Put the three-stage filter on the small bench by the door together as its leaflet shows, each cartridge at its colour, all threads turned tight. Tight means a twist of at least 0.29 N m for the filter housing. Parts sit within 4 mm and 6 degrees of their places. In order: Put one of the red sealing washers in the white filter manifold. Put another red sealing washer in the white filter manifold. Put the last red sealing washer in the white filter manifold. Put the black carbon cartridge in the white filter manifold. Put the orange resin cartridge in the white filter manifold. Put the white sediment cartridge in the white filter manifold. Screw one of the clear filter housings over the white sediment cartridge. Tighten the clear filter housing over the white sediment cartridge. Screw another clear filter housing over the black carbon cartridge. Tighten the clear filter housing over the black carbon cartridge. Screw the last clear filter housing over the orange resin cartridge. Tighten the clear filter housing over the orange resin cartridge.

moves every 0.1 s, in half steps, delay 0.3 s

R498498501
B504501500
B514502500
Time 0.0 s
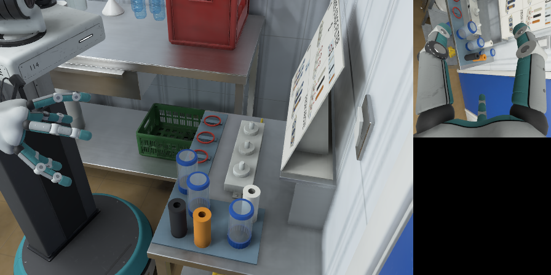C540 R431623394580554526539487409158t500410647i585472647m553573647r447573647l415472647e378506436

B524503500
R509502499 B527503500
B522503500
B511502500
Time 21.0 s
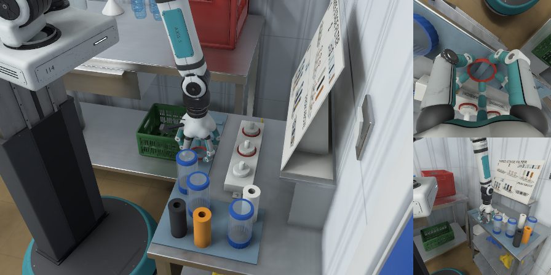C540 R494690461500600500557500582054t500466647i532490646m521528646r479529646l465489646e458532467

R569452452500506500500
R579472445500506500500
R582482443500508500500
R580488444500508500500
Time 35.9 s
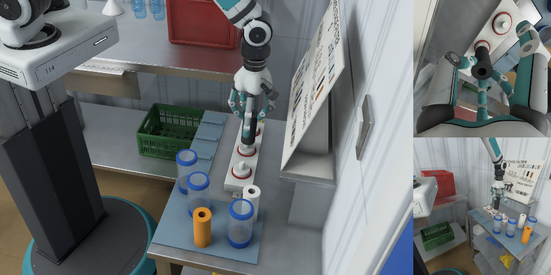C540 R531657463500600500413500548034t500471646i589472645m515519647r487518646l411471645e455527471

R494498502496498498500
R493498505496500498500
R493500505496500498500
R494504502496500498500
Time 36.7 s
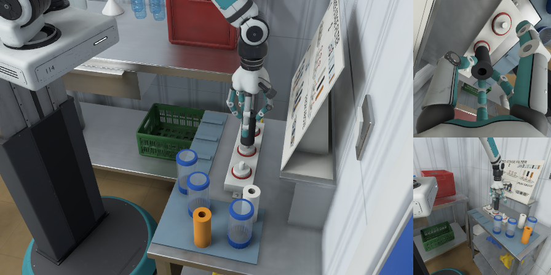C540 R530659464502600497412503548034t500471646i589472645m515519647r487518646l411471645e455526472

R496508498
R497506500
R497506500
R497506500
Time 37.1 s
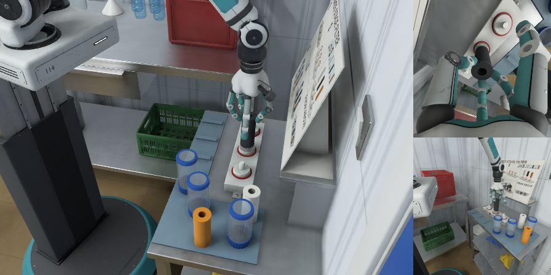C540 R530661463502600497412503548034t500471646i589472645m515519647r487518646l411471645e455527472

R497506500
R497506500
R497506500
R497506500t501512495r500495499
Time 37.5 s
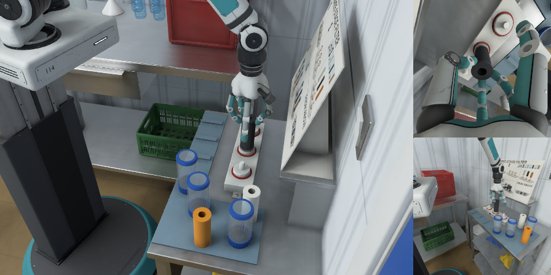C540 R530663464501600497412503548034t500471646i589472645m515519647r487518646l411471645e456529472

hold
hold
R497498500
hold
hold
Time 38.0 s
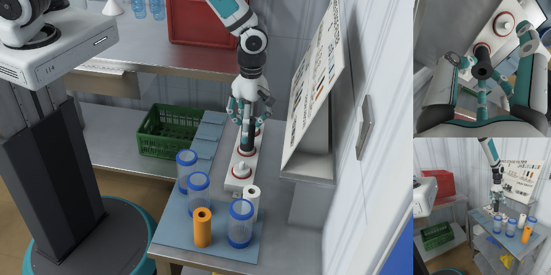C540 R530664464502600497412503548034t500471646i589472645m515519647r486518647l411471645e457529472

hold
R497496500
hold
R497498500
hold
Rt501511495m496489495r501496498
Rt500505498m498495498r500498499
R497500500t500499500m501500500r499500500
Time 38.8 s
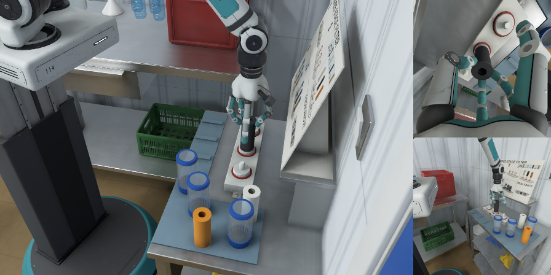C540 R530664464502600497412503548035t500471647i589472645m515520647r486518647l411471645e457529472

Rr500501500
Rm501501500r499501500
Rt500500499r499501500
Rt500498500i502499499m501502500r498502500l498499499
Rt500496500m503504500r497504500
Rt500496500r498503500
Rt500498500i506498497m502503500r498503500l494498497
Rt500501500i513496492r498504500l487496492
Rt500502500i516495490l484495490
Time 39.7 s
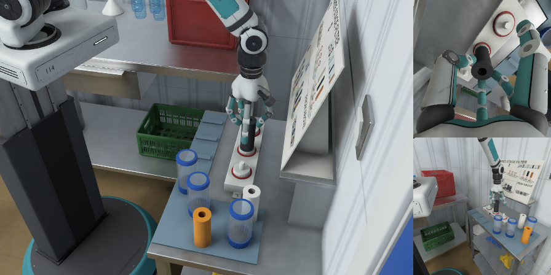C540 R530664464502600497412503548043t500467647i591471644m517523647r484521647l410471644e457529472

R496496498t500503500i515495490l486495490
R496490498i511496492l489497492
R497482500l494498495
R497468500l496499497
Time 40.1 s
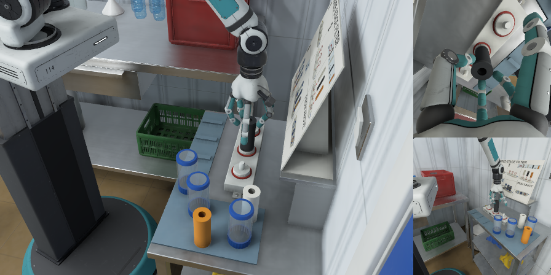C540 R530664464502600497412503548047t500467647i604467637m519525647r482525647l397466637e457529472

R497456500i501499499
R497458500
R497470500
R497484500i501500499l500500499
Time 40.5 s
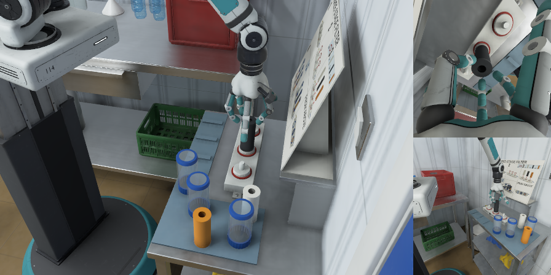C540 R530659464502600497412503548047t500468647i611464631m519525647r481525647l388464630e454526472

Ri501500499
R497496500
hold
Rl500500501
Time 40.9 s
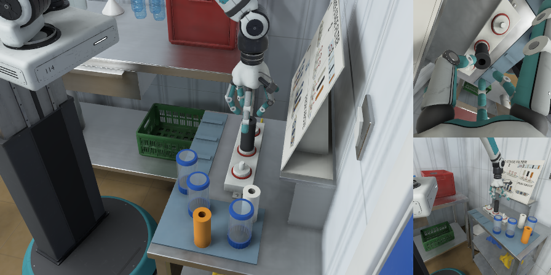C540 R530654464502600497412503548047t500468647i612463630m519525647r481525647l388464630e453524473

Rt500495502i500500499m502504501r498504501l503501503
Rt500479506i493502506m512517505r488517505l510503509
Rt500463505i483506512m524534504r476534504l519506514
Rt500453499i479507512m529541499r471540499l523507514
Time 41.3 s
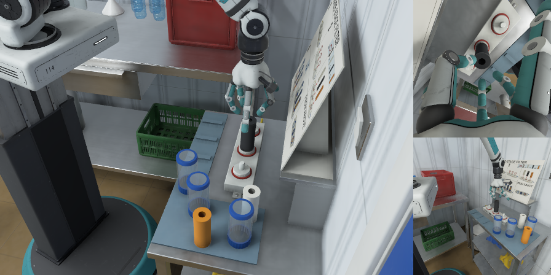C540 R530654464502600497412503548047t500468647i611464631m519525647r481525647l388464629e453524473

Rt500462495i482506509m524533495r476533495l519506510
Rt500476494
Rt500489497i497501501
hold
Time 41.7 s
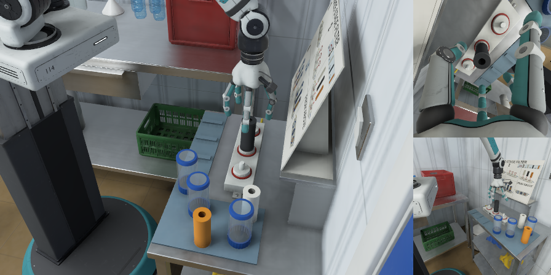C540 R530654464502600497412503548116t500434652i596469643m539553652r461554652l403469641e453524473

hold
R492494489498504484500t500503500i499500500l502501501
R484490477498508470500t500508500i496502500m498497500r502497500l505502501
R473488458497516465500t500511500i493503500m496494500r504494500l508503501
